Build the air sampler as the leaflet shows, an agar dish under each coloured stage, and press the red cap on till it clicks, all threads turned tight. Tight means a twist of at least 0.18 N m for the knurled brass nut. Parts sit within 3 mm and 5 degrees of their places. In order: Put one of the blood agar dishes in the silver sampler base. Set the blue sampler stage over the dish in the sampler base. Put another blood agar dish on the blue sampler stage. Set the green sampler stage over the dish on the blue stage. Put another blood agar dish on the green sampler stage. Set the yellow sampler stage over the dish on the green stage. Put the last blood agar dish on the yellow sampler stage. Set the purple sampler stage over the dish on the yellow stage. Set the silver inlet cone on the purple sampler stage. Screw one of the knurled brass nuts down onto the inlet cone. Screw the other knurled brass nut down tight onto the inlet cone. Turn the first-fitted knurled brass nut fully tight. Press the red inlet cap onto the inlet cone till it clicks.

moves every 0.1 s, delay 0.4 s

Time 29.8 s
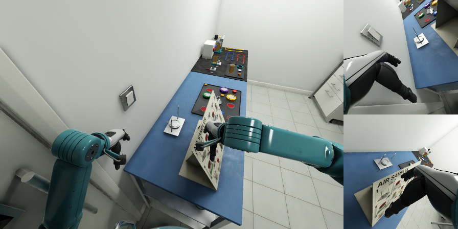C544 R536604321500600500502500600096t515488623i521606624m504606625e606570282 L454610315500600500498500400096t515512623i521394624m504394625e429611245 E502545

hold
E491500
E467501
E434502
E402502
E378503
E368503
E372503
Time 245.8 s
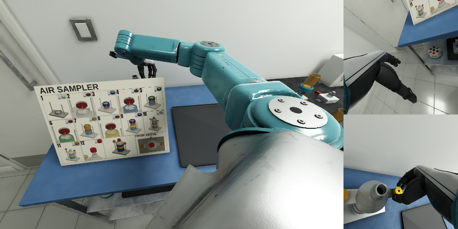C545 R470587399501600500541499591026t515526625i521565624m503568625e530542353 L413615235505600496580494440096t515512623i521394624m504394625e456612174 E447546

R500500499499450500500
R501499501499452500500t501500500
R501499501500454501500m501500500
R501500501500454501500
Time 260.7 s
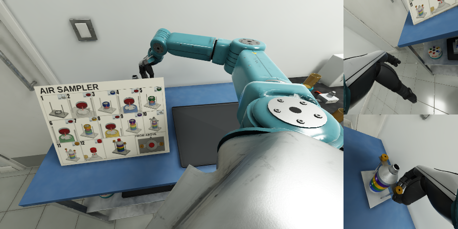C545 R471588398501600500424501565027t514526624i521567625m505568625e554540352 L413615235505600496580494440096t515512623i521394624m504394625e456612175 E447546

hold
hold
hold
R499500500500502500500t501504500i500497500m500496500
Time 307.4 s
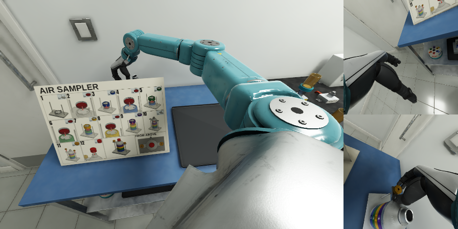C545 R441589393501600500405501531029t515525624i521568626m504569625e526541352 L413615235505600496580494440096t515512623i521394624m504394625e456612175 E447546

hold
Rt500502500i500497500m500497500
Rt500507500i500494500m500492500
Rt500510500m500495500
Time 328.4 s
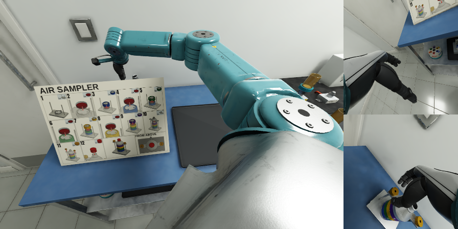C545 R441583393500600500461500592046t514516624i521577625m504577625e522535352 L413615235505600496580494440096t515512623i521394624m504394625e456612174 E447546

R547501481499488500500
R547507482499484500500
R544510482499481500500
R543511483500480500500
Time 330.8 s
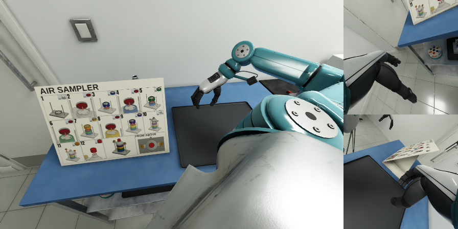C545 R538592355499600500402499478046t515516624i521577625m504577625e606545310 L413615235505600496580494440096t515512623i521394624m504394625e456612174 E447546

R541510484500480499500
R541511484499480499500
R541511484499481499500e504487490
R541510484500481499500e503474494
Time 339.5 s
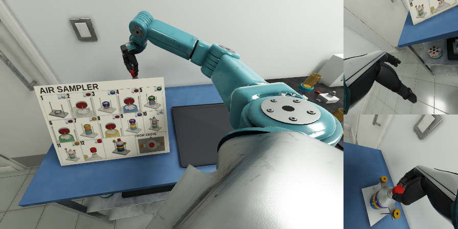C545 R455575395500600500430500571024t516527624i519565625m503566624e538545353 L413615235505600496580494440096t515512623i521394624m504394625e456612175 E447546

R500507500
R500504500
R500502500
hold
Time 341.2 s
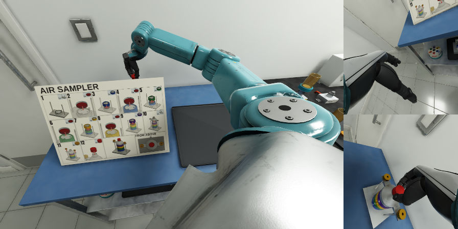C545 R454581396498600500430499572024t514527624i519565624m503566624e539548353 L413615236505600496580494440096t515512623i521394624m504394625e456612175 E447546

R501509501
R501506501
R501504500
R500503500
hold
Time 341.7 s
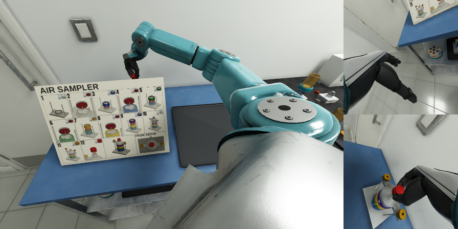C545 R454581396498600500430499572024t515527624i520565624m504566624e539548353 L413615236505600496580494440096t515512623i521394624m504394625e456612175 E447546

hold
R501502500
R501500500
R500498500
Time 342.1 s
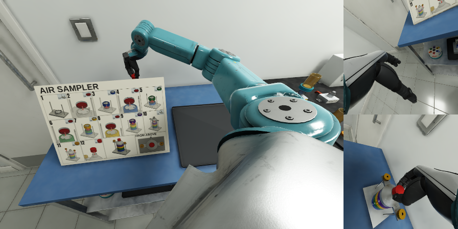C545 R455581395499600499430500572024t515527624i520565624m504566624e539548353 L413615235505600496580494440096t515512623i521394624m504394625e456612175 E447546

R500497500
hold
hold
hold
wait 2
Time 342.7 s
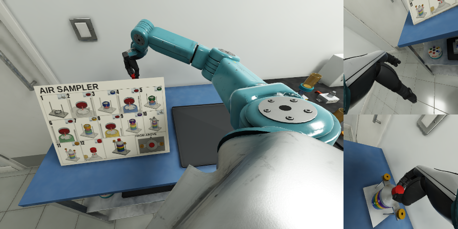C545 R455581395499600499430500572024t515526624i520565625m504566624e539548353 L413615235505600496580494440096t515512623i521394624m504394625e456612174 E447546

Rt502519494i500488496m500494498
Rt500501500i500499500m500499500
Rt500499500i500501500m500501500
Rt500499500i500501500m500502500
Rt500499500i500502500m500502500
Rt500498500i499502500m500503500
Rt500491500i500509500m500508500
Ri501510500m500508500
Rt500495500i501506500
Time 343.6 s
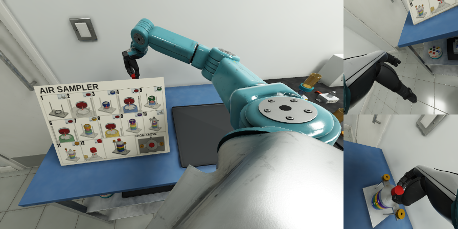C545 R455580395499600499430500572029t515524624i520567625m504568625e539547353 L413615235505600496580494440096t515512623i521394624m504394625e456612175 E447546

hold
R500495500
R500487500
R505478500
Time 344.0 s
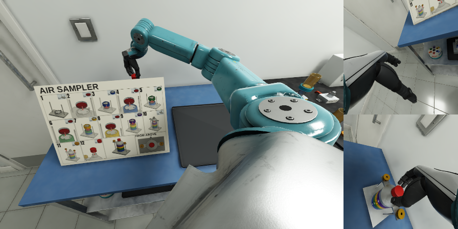C545 R455580395499600499430500572045t515516624i520577625m504576625e539547353 L413615235505600496580494440096t515512623i521394624m504394625e456612175 E447546

R513471499
R525469498e520486500
R537473496e533486498
R545478495
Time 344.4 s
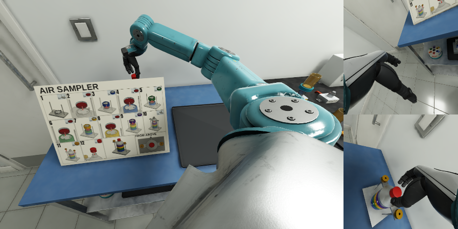C545 R455576395499600499430500572047t514516624i521577625m504577625e538546353 L413615235505600496580494440096t515512623i521394624m504394625e456612175 E447546

R549483495
R549487495
R549490495
R544494495
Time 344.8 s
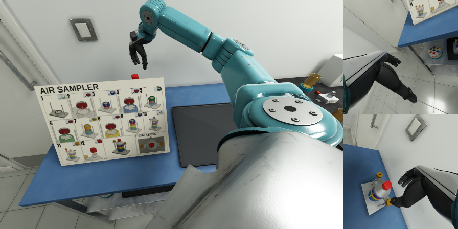C545 R467565394499600499430500572047t514516624i521577625m504577625e546542353 L413615235505600496580494440096t515512623i521394624m504394625e456612175 E447546

R535499496
R524504498
R512506499
R505506500
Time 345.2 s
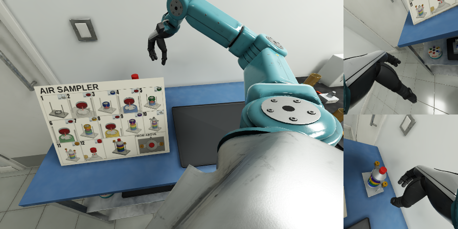C545 R488559392499600500430500572047t514516624i521577625m504577625e565538348 L413615235505600496580494440096t515512623i521394624m504394625e456612174 E447546

hold
R500501500
hold
hold
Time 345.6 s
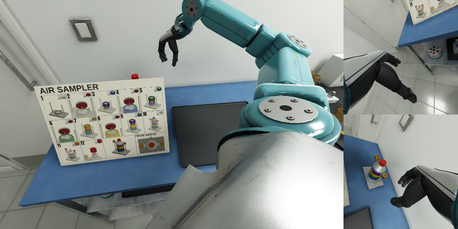C545 R497561391499600499430500572047t514516624i521577625m504577625e575536344 L413615235505600496580494440096t515512623i521394624m504394625e456612174 E447546

hold
hold
hold
hold
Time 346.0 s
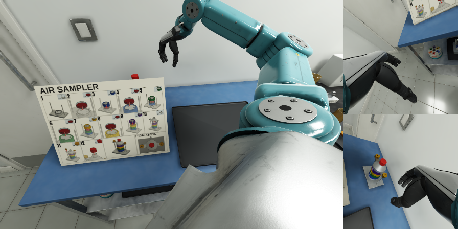C545 R497561391499600499430500572047t514516624i521577625m504577625e576536343 L413615235505600496580494440096t515512623i521394624m504394625e456612174 E447546

hold
hold
hold
hold
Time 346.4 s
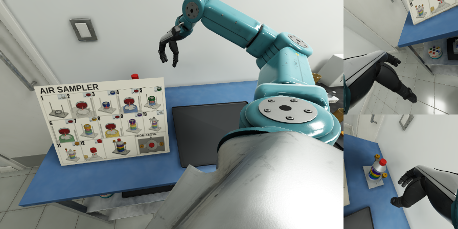C545 R497561391499600499430500572047t514516624i521577625m504577625e576536343 L413615235505600496580494440096t515512623i521394624m504394625e456612174 E447546

done
